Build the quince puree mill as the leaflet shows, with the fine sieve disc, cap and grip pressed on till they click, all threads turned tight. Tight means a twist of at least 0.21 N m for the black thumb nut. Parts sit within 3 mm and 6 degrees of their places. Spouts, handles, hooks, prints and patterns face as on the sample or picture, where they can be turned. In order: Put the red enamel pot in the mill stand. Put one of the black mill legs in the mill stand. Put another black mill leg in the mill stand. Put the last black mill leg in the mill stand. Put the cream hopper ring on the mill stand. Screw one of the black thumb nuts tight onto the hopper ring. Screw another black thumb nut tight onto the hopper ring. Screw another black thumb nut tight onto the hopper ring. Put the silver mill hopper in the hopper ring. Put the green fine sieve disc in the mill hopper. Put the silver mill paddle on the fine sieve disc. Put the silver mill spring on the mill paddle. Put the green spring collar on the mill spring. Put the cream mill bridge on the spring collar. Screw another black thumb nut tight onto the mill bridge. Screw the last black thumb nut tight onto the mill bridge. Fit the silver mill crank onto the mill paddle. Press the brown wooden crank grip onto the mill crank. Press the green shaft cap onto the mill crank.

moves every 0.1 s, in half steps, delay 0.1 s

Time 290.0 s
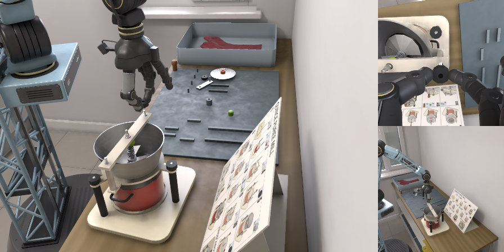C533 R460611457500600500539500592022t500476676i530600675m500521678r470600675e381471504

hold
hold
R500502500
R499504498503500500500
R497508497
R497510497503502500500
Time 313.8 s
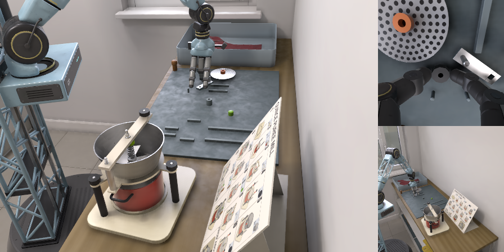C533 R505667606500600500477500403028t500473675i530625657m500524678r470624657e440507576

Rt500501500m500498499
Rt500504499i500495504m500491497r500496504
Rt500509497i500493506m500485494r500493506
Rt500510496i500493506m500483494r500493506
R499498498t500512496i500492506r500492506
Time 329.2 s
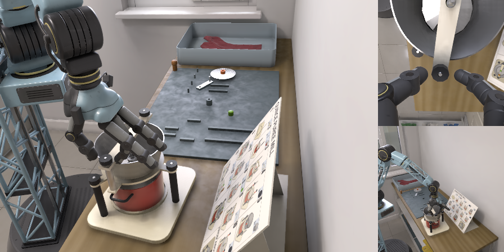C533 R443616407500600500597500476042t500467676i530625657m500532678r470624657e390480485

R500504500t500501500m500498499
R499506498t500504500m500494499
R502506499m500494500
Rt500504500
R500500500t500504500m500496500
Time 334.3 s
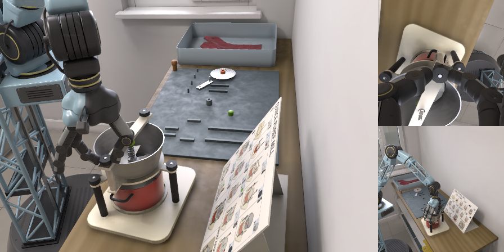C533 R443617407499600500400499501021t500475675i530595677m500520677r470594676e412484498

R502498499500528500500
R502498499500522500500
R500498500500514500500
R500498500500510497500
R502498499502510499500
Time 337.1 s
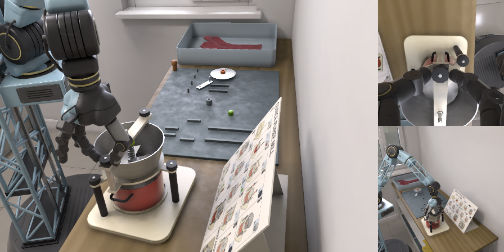C533 R443617407500600500407500536028t500472675i530594676m500523678r470595676e415484500

Ri500517491r500517491
Rt500498500i500516490m500503500r500516490
Rt500501500i500514490r500514490
Ri500512490r500512491
Ri500509493r500509493
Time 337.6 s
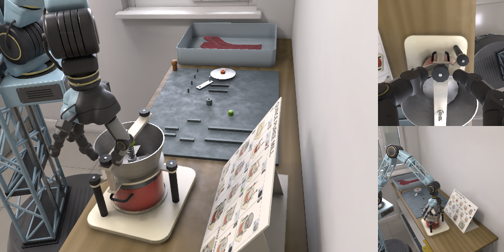C533 R443616407500600500407500536039t500467676i530615665m500529678r470615665e415484501

Rt500492504m500508503
Rt500471507i500503498m500528506
Rt500452504m500548503r500501499
Rt500448498m500549498
Rt500461494m500537494
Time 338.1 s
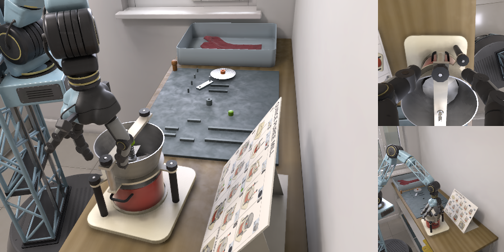C533 R443616407500600500407500536084t500447682i530625657m500554684r470624658e415484501

hold
Rt500489496
hold
Rt500498499
R500490500
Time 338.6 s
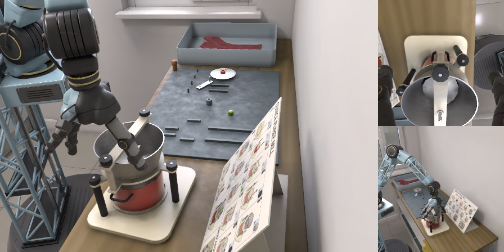C533 R443616407500600500407500536152t500408676i530625657m500590678r470624657e415484501

R501478504500498500500t500502500m500498500
R506468519500492500500t500504500m500495500
R513466536500484500500t500508500m500492500
R521478561500474500500t500510500m500490500
R527494580499468498500t500510499m500489499
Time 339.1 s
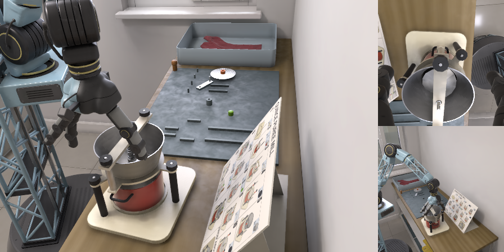C533 R444611411500600500405500531150t500412677i530625657m500585678r470624657e411481504

R531504590499462498500t500509499m500489499
R530506593498460501500t500507500m500489500
R532506592498462501500t500506500m500490500
R533506593500462500500t500506500m500489501
R530504593500460500500t500507499m500489500
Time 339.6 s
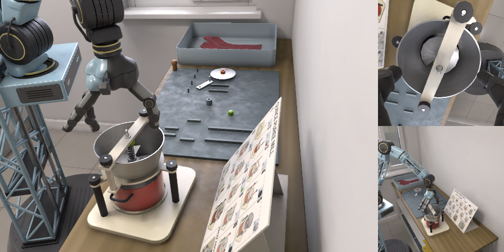C533 R452611433501600498400501498120t500425676i530625657m500568678r470624657e403475516

R530506593500460500500t500508499m500488500
R532506592500462500500t500508500m500489500
R532506592499462498500t500509500m500489500
R532504592499462498500t500509500m500488496
R532504594500462500500t500509500m500488491
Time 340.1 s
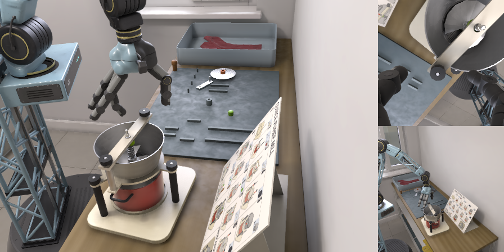C533 R460613457502600497407500464094t500435676i530625657m500552678r470624657e395471524

R532506592500460500500t500509500m500488486
R532508592500460500500t500510500m500490486
R530508593500462500500t500509500m500490490
R532508592500462500500t500510496m500490495
R532512592497462500500t500510490m500490498
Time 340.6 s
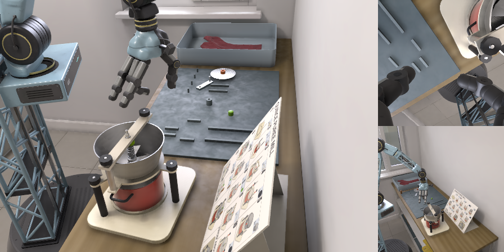C533 R468614481503600496425500434063t500447676i530625657m500533662r470624657e391470529

R531518590497460500500t500511486m500494500
R530524593500462500500t500511485m500495500
R532528592500462500500t500510490m500497500
R532534592500462500500t500509495
R530536593497460500500t500507498
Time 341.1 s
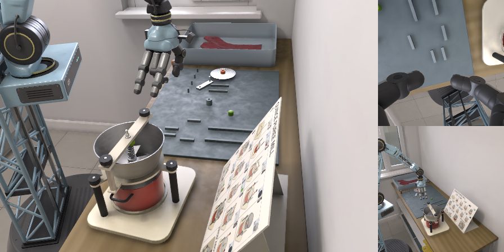C533 R476619505503600495453498412036t500464659i530625657m500524660r470624657e394471535

R532540592497460500500t500506500m500499500
R532538592500462500500t500506500
R530540593500462500500t500503500m500498499
R531540590497462500500t500507497i500497502m500489495r500496504e542520521
R530540593497460500500t500501500i500500499m500500501r500500499e545522524
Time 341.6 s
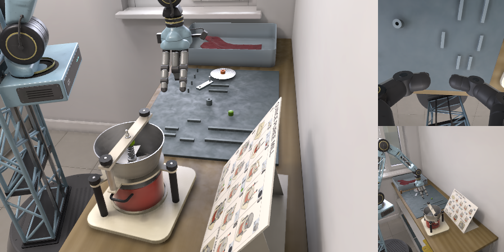C533 R485629529504600495486495401025t500473658i530625657m500522660r470624657e405475542

R532540592498462501500t500502499i500500499m500497499r500499500
R532540592498462501500t500500502i500503498m500506503r500502498
R532540592498462501500
R529538591497460500500t500500501
R532538592499460498500
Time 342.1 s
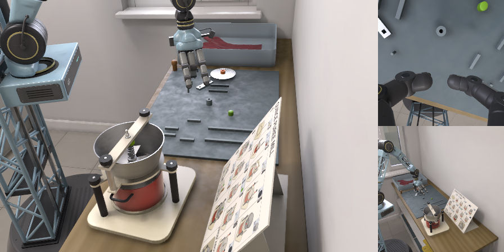C533 R493640553505600493522492403022t500475658i530625656m500520660r470624657e417481550

R530540593500462500500
R531540590498462501500
R532540592497462500500
R531538590497462500500
R527540580498466501500
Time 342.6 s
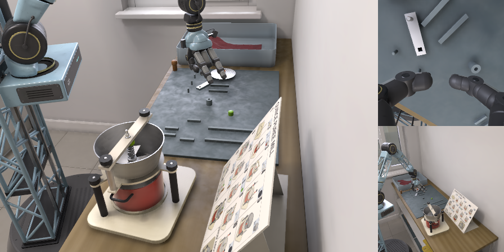C533 R501650577506600493554490416023t500476658i530625657m500522660r470624657e428491561

R521540561498474501500
R512534535500486500500
R505526515502494499500
R501514502
hold
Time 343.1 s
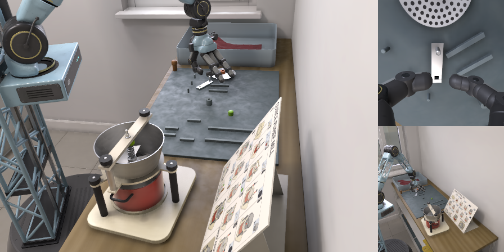C533 R506659590507599492570490429023t500476658i530625657m500522660r470624657e435499569

hold
hold
hold
hold
R499510498499500498500
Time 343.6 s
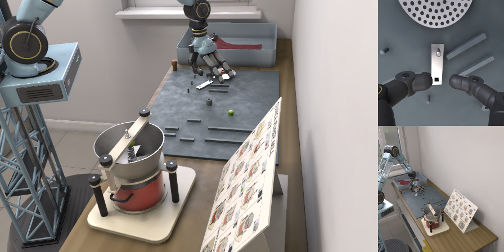C533 R506660590507600493570490429023t500476658i530625657m500522660r470624657e436500569

R499520498
R497536500e518520506
R500544500
R499542498
R500530500t500503500m500498500
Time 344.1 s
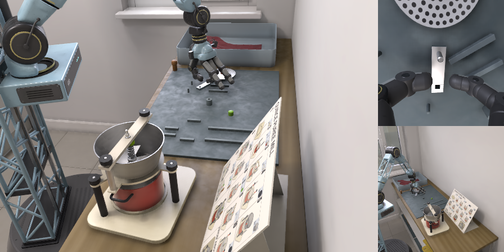C533 R505668590507599492570489429023t500476658i530625657m500522660r470624657e439503570

R498514501t500506500m500495500
hold
R500500500t500499500m500495500
Rt500498500m500495500
Rt500500499i500499501m500497498
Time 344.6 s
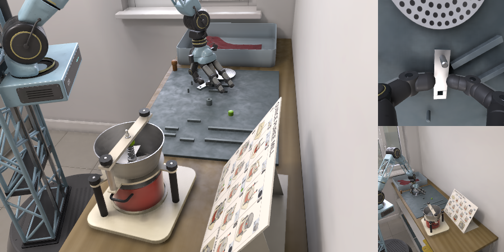C533 R505671590508599492570489429015t500479658i530625657m500517660r470624657e441506572

Rt500503498i500497503m500496497r500496504
Rt500504498i500496504m500495497r500494505
Rt500504499i500495504r500493506
Rt500505499i500495504m500493497
Ri500497503r500494504
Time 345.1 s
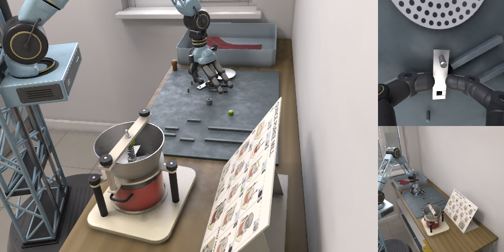C533 R505671590508599492570489429014t500479658i530619662m500517660r470619662e441506572

Rt500505498i500499501m500491496r500494504
Rt500506497m500490495r500494504
Ri500499501r500493505
Rt500507497i500498502m500489494r500493504
Ri500497502m500488494r500493504
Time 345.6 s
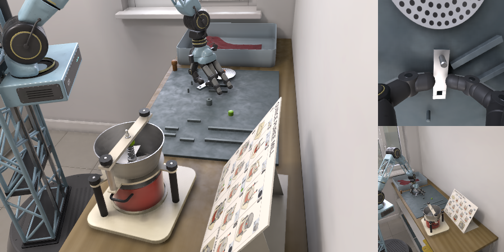C533 R505671590508599492570489429014t500479658i530616665m500517660r470610668e441506572

hold
Rt500508496i500498501m500486493r500496502
Rt500509496m500486492r500496503
Ri500501499m500485492r500495503
Rt500510495i500502499m500484491r500495503
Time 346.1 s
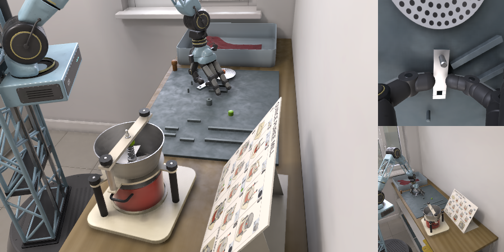C533 R505671590508599492570489429014t500479658i530607671m500517661r470603672e441506572

hold
R500500500i500502499r500496502
R500490500
R500478497500502500500r500497501
R495458488500506500500
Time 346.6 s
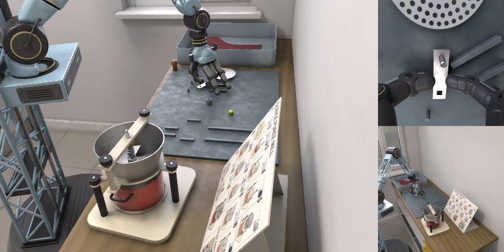C533 R505669590508599492570489429014t500479658i530608670m500517661r470597675e440505571

R491444474501512502500
R484442451503522500500
R477450427503532500500
R472456419503538500500
R472458416504538502500
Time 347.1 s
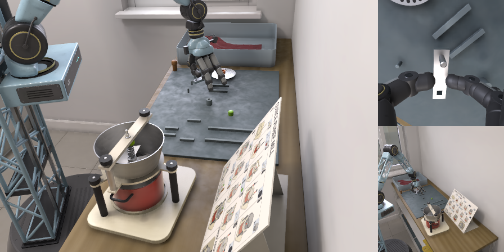C533 R501657578507600493555490417014t500479658i530609670m500517661r470595676e433496565

R472458416504538502500
R472458416503540500500
R472458419503538500500
R472458419503538500500
R473458414503538503500
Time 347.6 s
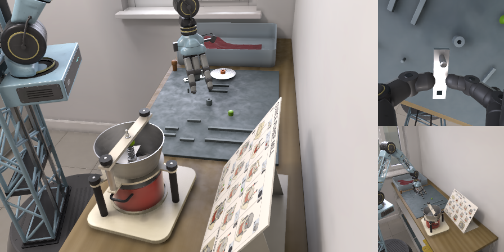C533 R494646557505600495523494403014t500479658i530609670m500517661r470595676e422486554

R472458416503538503500e462472459
R473458417501538502500e462474462
R472458416501538502500
R472458419501538502500
R472460419501538502500
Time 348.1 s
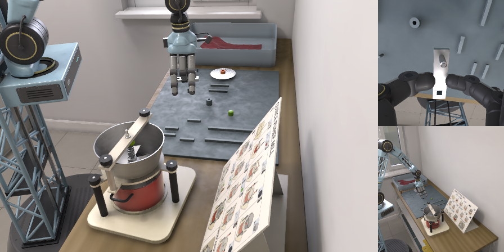C533 R486635535502600496489497401014t500479658i530609670m500517661r470595676e412478544

R472458416500538503500
R472458416500538503500
R472458419500538503500
R473458417501538502500
R473460417501538502500
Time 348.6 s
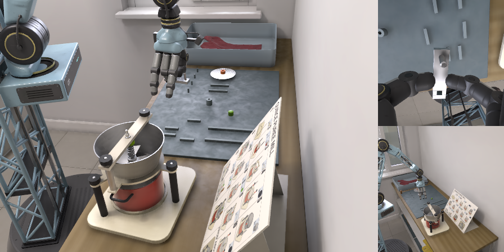C533 R479624514500600497455497411014t500479658i530609670m500517661r470595676e402473537

R472460416500538503500
R473462417500538503500
R473466417500538503500
R470474417500538503500
R472478419498538504500
